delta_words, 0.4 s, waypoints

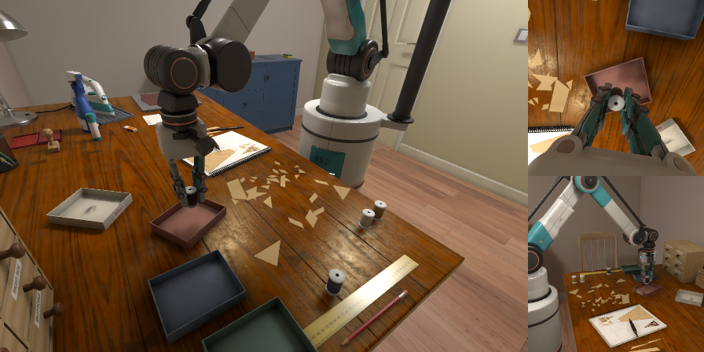R -147 337 458, 1 100 0, -86 1 -50, 24. Camera 425, 2 53 85, 100 -5 0

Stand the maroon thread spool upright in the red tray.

R left 5 down 14 tipaway 0 close 6
